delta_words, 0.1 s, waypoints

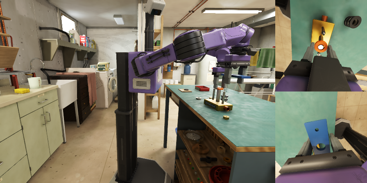R 460 98 665, 0 100 0, -99 0 -12, 58. L 528 165 887, 0 100 -1, 99 0 12, 45. Base. Camera 307, 0 22 98, 100 0 0

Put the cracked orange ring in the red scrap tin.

R away 1 tipaway 0 close 4 L right 20 up 28 away 69 ccw 5 tipleft 1 close 6 B500500501
